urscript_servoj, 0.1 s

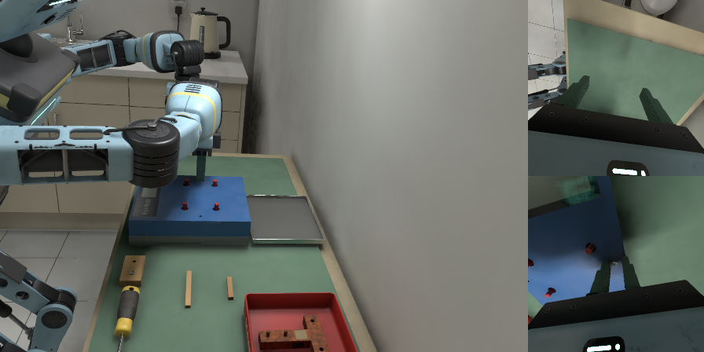R joints 118 -4 -84 74 -94 95 -102, 498 94 894, -1 1 -100, 2 100 1, 22. L joints 124 64 -83 115 -85 98 -39, 459 319 940, 1 0 -100, 100 -1 1, 90. Torso joints 357. Base. Camera 468 -926 1393, 17 88 -43, 99 -14 9
servoj([2.0530, -0.0701, -1.4575, 1.2855, -1.6467, 1.6638, -1.7769]) # right
rq_move(205) # right
servoj([2.1571, 1.1153, -1.4464, 2.0094, -1.4850, 1.7125, -0.6825]) # left
rq_move(46) # left
set_torso([0.357])
set_base([0.000, 0.000, 0.0000])

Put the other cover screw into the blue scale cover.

servoj([2.0559, -0.0672, -1.4552, 1.2896, -1.6444, 1.6666, -1.7755]) # right
set_base([0.000, 0.000, -0.0001])
